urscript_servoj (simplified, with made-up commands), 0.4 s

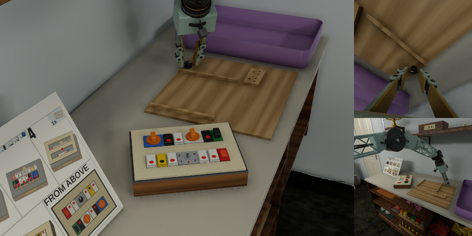R joints 14 78 36 -20 50 -129, 1170 -378 40, 23 -33 -91, 81 58 0, 39. Torso joints 176. Base. Camera 614 936 758, 35 -75 -56, -91 -41 -1
servoj([0.2454, 1.3589, 0.6234, -0.3542, 0.8677, -2.2472])
rq_move(199)
set_torso([0.176])
set_base([0.000, 0.000, 0.0000])

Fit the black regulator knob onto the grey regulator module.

rq_move(232)
